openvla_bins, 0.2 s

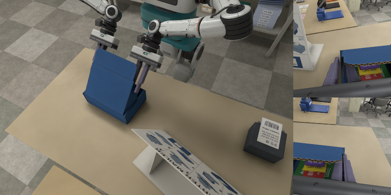R -241 -133 906, -38 91 19, -83 -42 37, 2. L -53 -38 828, -37 91 19, -86 -42 31, 18. Base. Camera 823, -6 -55 -83

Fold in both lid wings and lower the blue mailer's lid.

129 128 128 128 128 129 0 139 105 119 128 128 128 35 128 128 128
